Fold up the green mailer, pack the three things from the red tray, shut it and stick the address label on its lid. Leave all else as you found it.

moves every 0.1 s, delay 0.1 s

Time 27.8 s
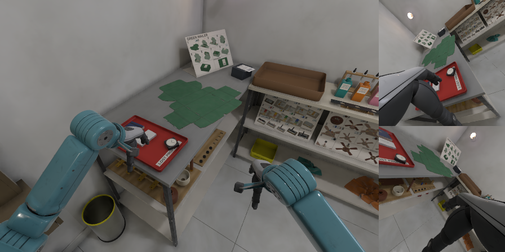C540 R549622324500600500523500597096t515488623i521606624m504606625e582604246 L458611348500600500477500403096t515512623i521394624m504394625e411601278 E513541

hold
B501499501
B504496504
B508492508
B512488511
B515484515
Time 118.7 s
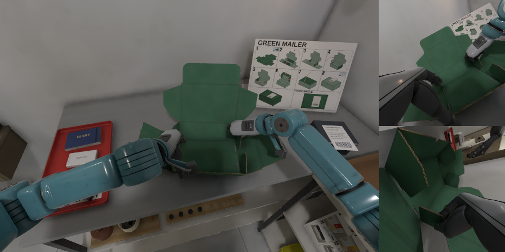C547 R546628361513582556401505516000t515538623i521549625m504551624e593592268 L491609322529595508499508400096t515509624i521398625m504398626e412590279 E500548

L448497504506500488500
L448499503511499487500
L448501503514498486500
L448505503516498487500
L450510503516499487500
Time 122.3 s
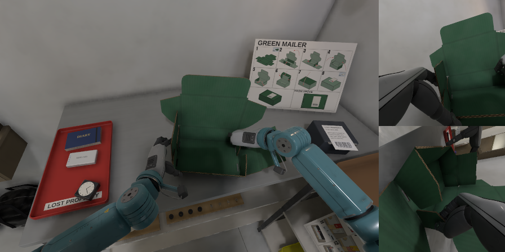C547 R546631353513579560403498523000t514538623i521549625m504551624e595597258 L487622330541578548529538412096t515510624i521395625m504397626e412606249 E500548

Rt508531484i497474485m500494497 Li500501500
L501501502
hold
Li500501501
hold
Li501502501
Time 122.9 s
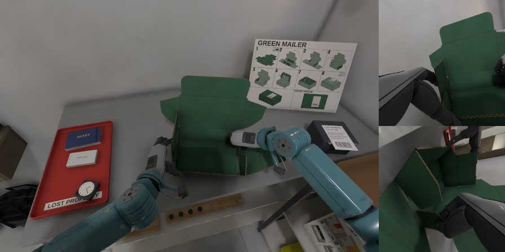C547 R545631353513579560403498523000t515538623i521549625m504551623e595597258 L487622330541578548529538412096t515510624i521396625m504397626e412606249 E500548

L501500501501500500500t500495501i500505501m500502500
L503500502503501501500t500494501i500509501m500507500
L506500502504502501500t500492502i500507501m500501500
R502509500 L507501504504500500500t500480503i500509502m500504500
L507502506504497500500t501466501i500517503m500507500
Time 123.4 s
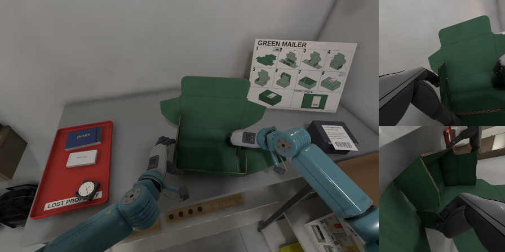C547 R545631353513579560403499523000t515538623i521549625m504551623e595597258 L489622330541576551528543414087t515504625i520403626m504401626e412606249 E500548

R502509499 L508501508504495502500t501464499i500520502m500510500
L509501507503493503500t502474497m500509500
Rm501495498 L510501506503493503500t502488497i501515499
L512501505503493503500t505482493i501525495m500518498
L515500503502496504500t506489496i501520496m500514498
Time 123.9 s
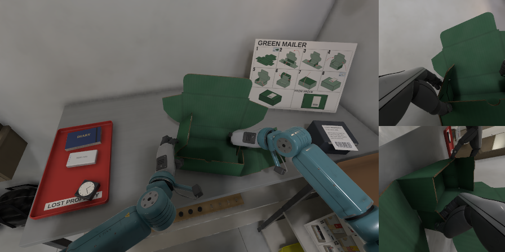C547 R546631353513578561403499523000t515538623i521550625m504551623e595597258 L491622334531574560536549421048t511477625i520414628m504413626e421609248 E500548

L517500501501499504500t507495498i501512497m500508499
Ri497473484m500497499 L513500502t508504500i500502499m500499500
Lt506506501i500498500m500497501
L503501502
Lt502499500i500502500m500502500
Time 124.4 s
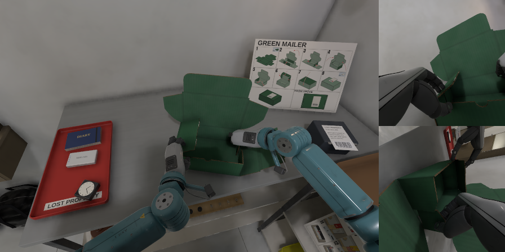C547 R546631353513578561403499523000t515538623i521550625m504551624e595597258 L496622334527574562536552423039t516477623i520424625m504422625e428610249 E500548

Lt501499500i500502500m500502500
L501500502498499501500i500501500m500501500
L502498502495497502500t500501500i500499500m500499500
L502498503496498502500t500501500i500498500m500498500
L503500503499502502500t500502500i500497500m500497500
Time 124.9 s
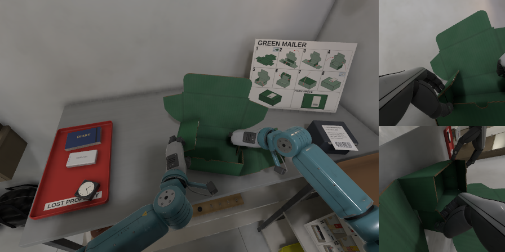C547 R546631353513578561403499523000t515538623i521550625m504551624e595597258 L496621334524576560537550422040t516478624i520424625m504422625e430610249 E500548

L502502504500503502500t500502500i500497500m500496500
L503503504501503501500t501505500i500495500m500495500
L503503504501503501500t501515500i501489500m500490500
L503503504501503502500t501523500i502482500m500486500
L503503504t501521500i502483500m500490500
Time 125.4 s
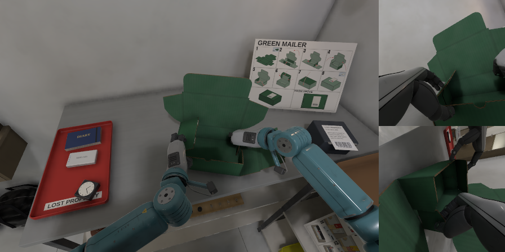C547 R546631353513578561403499523000t515538623i521550625m504551624e595597258 L497621335525576560532552421061t515489624i520413625m504413625e430610251 E500548

L503503503500502502500t500508500i502488499m500496500e498498506
L503502503500502502500t500499500
L502502503501502501500i501499500
L503502503501502501500i500503501m501501500
L503502503500501502500i499506501
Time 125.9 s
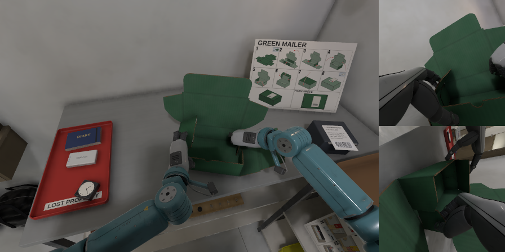C547 R546631353513578561403499523000t515538623i521550625m504551624e595597258 L499622336525576560527554421084t516500624i522398624m503405625e429609253 E500548

Li499507501m501502500
Li499507501
L501501501i500506501
Rt508531484i497472483m500497499 Li500506501
Li500506501
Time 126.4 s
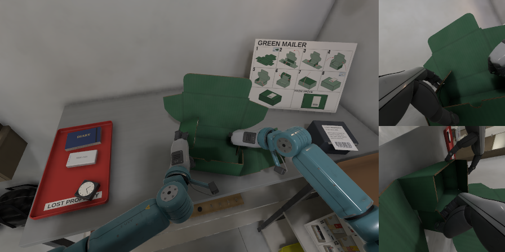C547 R546631353513579561403499523000t515538623i521550625m504551624e595597258 L499622337524576560526555421080t515500624i521403625m504407625e430609254 E500548

L502503502496505504500i500506501
L505507505490512512500i500506501
L506508507486514515500
L504507507484512514500
R499508497 L502506507484509511500
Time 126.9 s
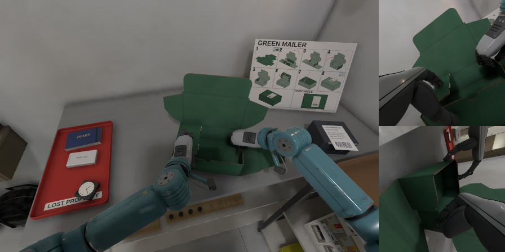C547 R546631353513578561403499523000t515538623i521550625m504551624e595597258 L501625338518587545505545411078t516500624i521408626m504406625e429607260 E500548

R499506498 L501506507484507510500i500499500m501502501e503488526
R499504498 L499507507485507510500
L497507506486506510500t499498501i500498499
L495507506487505510500
L495506505487506510500
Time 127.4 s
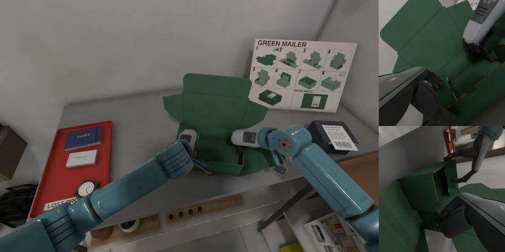C547 R546631353513579560403499523000t516539623i521550625m504551624e595597258 L500628340504598519486520403078t516501624i521408626m505407625e430600272 E500548

R499505498 L494506505488505508500
L491505505489502505500t499498500m499501500
L490504504490500502500
L490503504493500501500m498500500
L488504499497506501500t499499500
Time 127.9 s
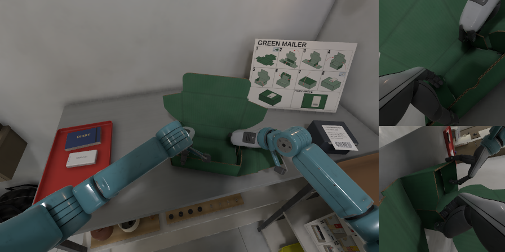C547 R546631353513579560403499523000t516539623i521550625m504551624e595597258 L496630341494600500479499402077t515499625i521407625m505406625e433596279 E500548

L485504493501516501500
L482503491501527501500m498502500
L482503495499536501500t500501500
L483503505498541500500m498503500
L485503514497541499500
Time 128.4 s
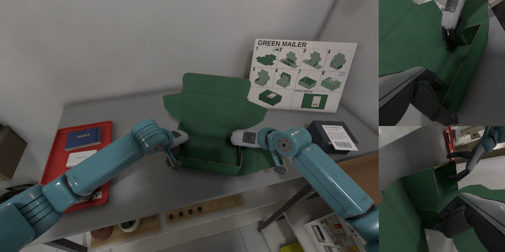C547 R546631353513579560403499523000t516539623i521550625m504551624e595597258 L488632339492600502437497422078t514499625i521407625m504405625e419593279 E500548

L487503521496541498500t501500500
L490503526497541498500t501500500m500502501
L493502528498538498500
L497502524499532499500
Rt507530485i497471482m500497499 L499501521499527499500m500502500
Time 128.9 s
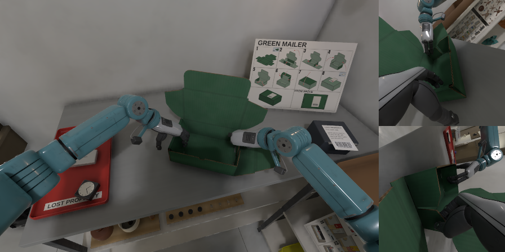C547 R546631353513579560403499523000t516539623i521550625m504551624e595597258 L484633350496600501401497485077t515499625i521407625m504407626e418580291 E500548

L500501517499522500500
L500501510500512501500m500501499
hold
hold
Lm500501500
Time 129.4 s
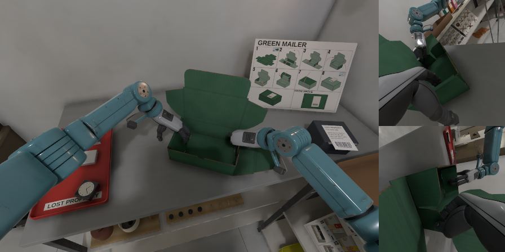C547 R546631353513579560403498523000t516539623i521550625m504551624e595597258 L484633356497600501401497511078t515499625i521407625m504407625e432572299 E500548

L500501502
L501501505500500500500
L502500508500501500500
L503500509501502500500m500502500
L502500507501502500500
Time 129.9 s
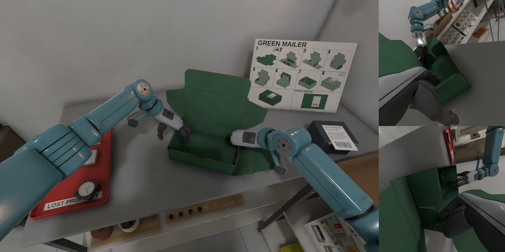C547 R545631353513579560403498523000t516539623i521550625m504551624e595597258 L484633358497600501401497512078t515499625i521407625m504406625e435571300 E500548

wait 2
L500501501
hold
Lm499502501
Lt501490500i500511500m499499500
Lt503475500i501516501
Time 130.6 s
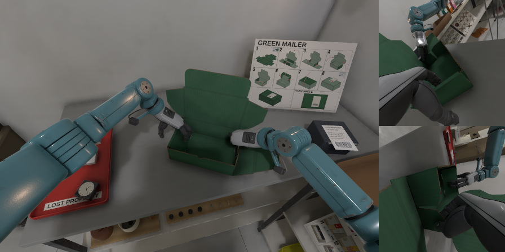C547 R545631353513579560403498523000t516539623i521550625m504551624e595597258 L485633359497600502401497514078t515499625i521407625m505406625e439569301 E500548

Lt502474501i501504501m500499500
Lt503473498i500505500m500512500
Lt503474496i500515500m500513501
Lt504475494i500514501m499514501
Lm500518496
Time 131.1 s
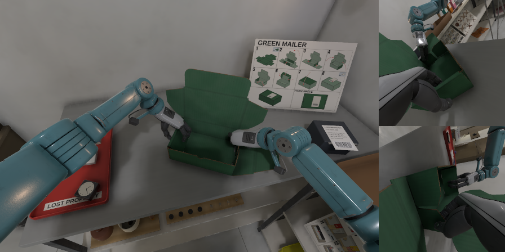C547 R545630353513579560403498523000t516539623i521550625m504551624e595597258 L485633359497600502401497513034t519464624i522417626m504413626e439569301 E500548

Rt506529485i497470481 Lt501490497m500518496
Lt501485493m500517495
Lt500482491i500505499m500517494
Lt500479490m501517495
Lt499476488
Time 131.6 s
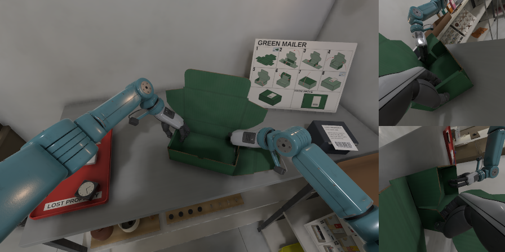C547 R545631353513579560403498523000t516539623i521550625m504551624e595597258 L485633359497600502401497514016t520454622i522424627m503422625e439569301 E500548

Lt499475487
R501505499498499500500 L502500499500499500500t497494497i499511498m501502500
R501505499498496500500 L504501494500497500500t497495497i499519495m501506499
R501505499498492499500 L506503488499496500500t499483490i498526492m501511498
R502505499499490499500 L505503485499496500500t502476485i499524492m500510497
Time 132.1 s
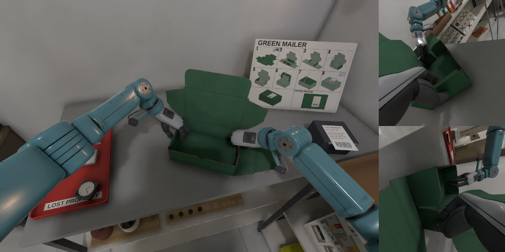C547 R546631353511579560402498521000t516539623i521550625m504551624e596596258 L485633358497600502401497512010t519452622i521429626m504425625e436570300 E500548

R501505499499490500500 L505503484500496500500t503473484i499520493m500507498
R501505499498491500500 L507504483500496500500i500518494
R500505499498491500500 L506505484499496498500
L503505490498498492500
Rm500499500 L500505496498500487500t504474484
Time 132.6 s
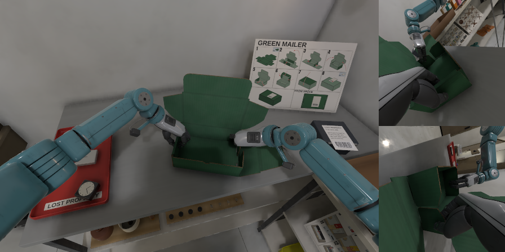C547 R546631353502579561400499505000t516538623i521550625m504550624e599593261 L486633350498600501400498504004t518452621i521435625m504431623e426578295 E500548

L499505499498500484500
L499504500498500483500
L499504500498500484500
L499504500499500485500t504477487i499520493m500507498
L500503500499501489500
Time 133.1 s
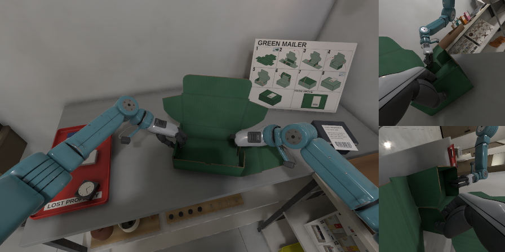C547 R546631353501579561400499503000t516538623i521550625m504550624e599592261 L486634349525597498403525503003t518450620i522433625m504430624e423582291 E500548

L501502500499501494500
Rt504530486 L503502500500500502500
L503501500501500507500
L504502500501500509500
L504503500501500510500e498494504
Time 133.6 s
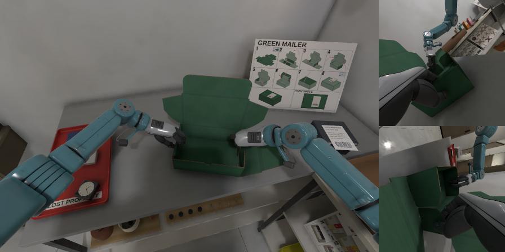C547 R546631353501579561400499503000t516538623i521550625m504550624e599592261 L486634349529596498405530503003t519449620i522433626m504429625e424583290 E500548

L504503500501500511500
L504504500501500511500
L503505500501500511500
L503505500500500511500
L504506500500500513500
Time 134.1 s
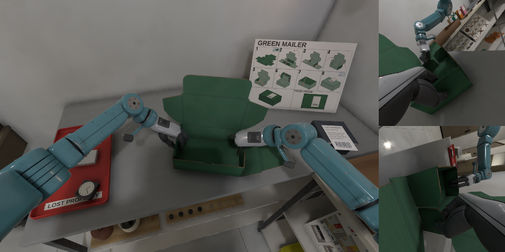C547 R546631353501579561400499503000t516538623i521549625m504550624e599592261 L486634350511599500401511504004t519450620i522433625m504430624e423580293 E500548

L503507500501500513500
L502508500501500508500
L501508500t504475485m500506498
hold
Lt501476486i498522492
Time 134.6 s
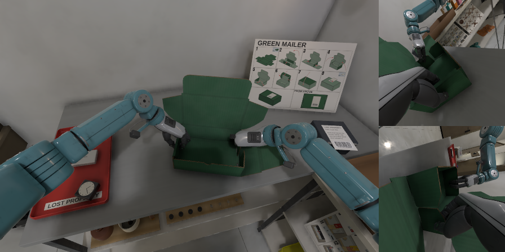C547 R546631353501579561400499503000t516538623i521549625m504550624e599592261 L486634350497600501400497504004t519451621i522434625m504431624e425577295 E500548

R498504500t503523490i498477487
R498502500t501508498i499492497m500499500
R498500500t500499500i500501500m500501500
R499499500499499500500t500499500i500501500m500502500
R499498500t500499500i500501500m500503500
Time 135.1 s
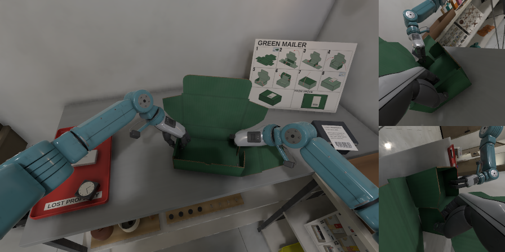C547 R546630353501580560400499503000t516536624i520551626m504550624e599592262 L486633349497600501400497504004t518452621i522434625m504431623e425577295 E500548

R500497501t500499499i500502499m500503500
R500495499t500495499i500509500m500507500
R498483488498502502500t500489500i500514500m500513501
R496472476496505503500t499482500i500518500m500518501
R491473474492510506500t499482501i500518500m500519501
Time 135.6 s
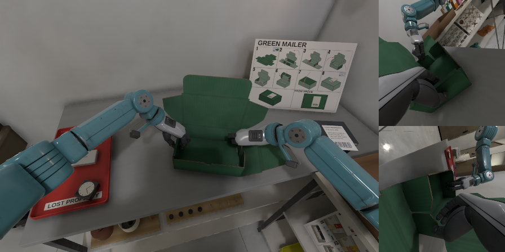C547 R545625349501581559400497505020t516527623i521562625m504562625e601592260 L486633349497600501400497504004t518452621i522434625m504431623e425577295 E500548

R486481477488514510500t500483501i501518500m500517500
R483487481486517512500t500484501i501517500m500517500
R483490482485518512500t500491500m500512500 L500508500500500502500
R484492483485517512500t500497500i500506500
R484492483486517512500
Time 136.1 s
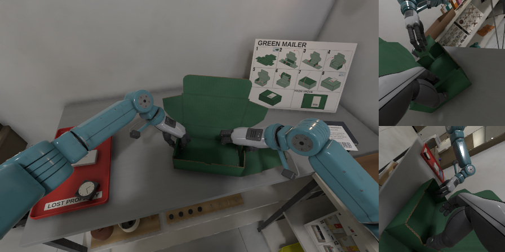C547 R537616336498592539408484535068t515504625i521587625m504587625e600594256 L486633349496600501400496504004t518452621i522434625m504431623e425577295 E500548

R483492483486517511500
R481493484486517511500
R472495488487515511500
R463497492489513509500e463516503
R456501499494508505500
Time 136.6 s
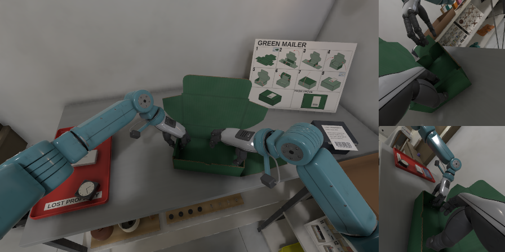C547 R524612327487597518427478565068t515505625i521588625m504588625e591601253 L486634349496600502400496504004t518452621i522434625m504431623e425577295 E500548

R452505504
R451507507
R454507508e473499519
R467514506e488497512
R483520503e498499504
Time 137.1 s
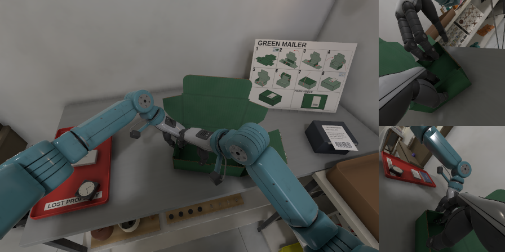C547 R499615329485598515431479569068t515505625i521588625m504588625e571605261 L486633349496600502400496504004t518452621i522434625m504431623e425577295 E500548

R494515501e502500500
R499506501
hold
hold
R501506501
R501511501500499500500
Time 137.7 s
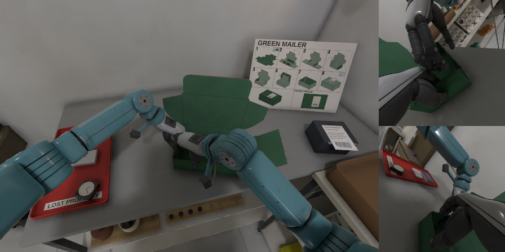C547 R496620329485598515431478569068t515505625i521588625m504588625e571605262 L486633349496600502400496504004t518452621i522434625m504431623e425577295 E500548

R502512502500494500500
R503510504500490500500
R504508506499488500500
R504509505499488500500
R504511504499489499500
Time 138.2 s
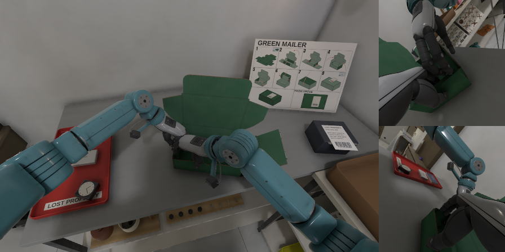C547 R497624330482597514423478559069t515505625i521589625m504588625e575603264 L486633349496600502400496504004t518452621i522434625m504431623e425577295 E500548

R503513504499492499500
R503515503499496498500
R503516502498498497500i500497501
R502517501
Rt498500499i500494501
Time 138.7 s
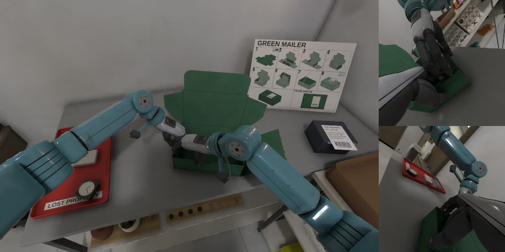C547 R498625332478597513417474549070t516505625i521592625m504588625e578601266 L486634350496600502400496504004t518452621i522434625m504431623e425577295 E500548

hold
Rt497501499i500493501
R502516501t497501500i500492501
hold
Ri500491502 Lt502482490i498517495m500504499
Rt497501501i499490502 Lt500494497i499506498m500501499
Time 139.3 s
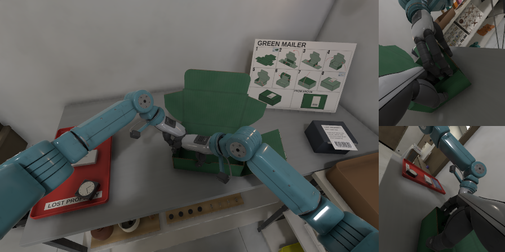C547 R497625332477596514417473548071t516504624i521592625m504588625e578601266 L486634350496600502400496504004t518452621i522434625m504431623e425577295 E500548

L501506501t500501500i501500500m500499500
Rt496501500i499489501 L501505501t500501500i501499500
Rt498501500i500495501 L501503501t500501500i501498500m500498500
Rt499508500i500494501m500497500 L501501501t501501500i500497500m500497500
Rt500516499i500490500m500494499 L501499501t500507500i500494500m500494500
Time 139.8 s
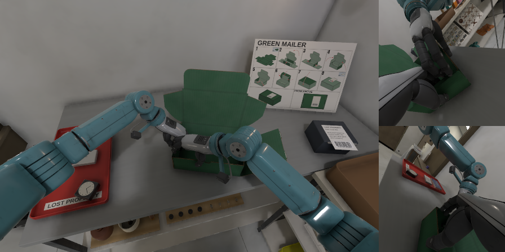C547 R497625332477596513417473548070t515505625i521592626m504588625e578601266 L486634349495600501400495504010t517456622i522432625m504429623e425577295 E500548

Rt500519499i499486500m500494499 L502499501t499524501i499489500m500488501
Rt500513499m500497500 L501499501t499535501i499485501m500483502
Rt499503500i499486501m500501501 Lt499528501i499486500m500484501
Rt498496500i499489501m500503500 Lt499514501i500493500m500492501
Rt498494500i500491501m500503500 L500501502i500499499m500499500
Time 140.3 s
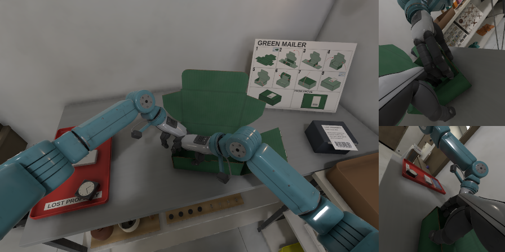C547 R497625332477596513417473548056t517518625i521593625m504583625e578601266 L487633349495600502400495504062t516489624i521415626m504410625e425577295 E500548

Rt498493500i500492501m500503500 Li500502500m500502500
R502514500497502494500 L500499502i500502500m500504500
R500507498497507494500 L500488505499501499500m500504500
R498499495496513495500m500497500 L500475508499502497500m500504500
R496493495497517496500m500497500 L500469509500502497500m500503500
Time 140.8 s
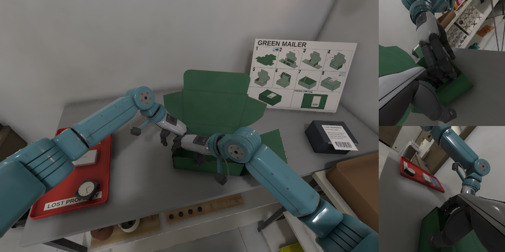C547 R497625331480597514420475554064t516510625i522592625m504587625e577601265 L487629350496600501400496505061t515491625i521416625m504413625e425576296 E500548

R497485495498516497500i499494500 L497470508500502497500
R506472497499510499500i499500500 L487478507
R519465500499503501500t500505500i500499500m500498500 L479487506499501499500
R535474503499500503500t499500500i500498500m501500500 L484495504
R547487504498499504500t500499500m500501500
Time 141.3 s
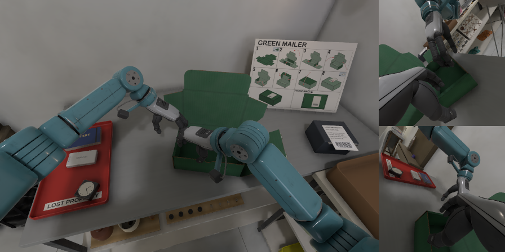C547 R502612329483597515431477568058t516512625i521586625m504583625e575603263 L482618354500600500400500508060t515491625i521416625m504416625e423571298 E500548

R554494503498498504500m500501500 L500500500
R554496503498498504500
R553496504498498504500t500499500
R554496504498498505500e534485483
R554495504498499505500
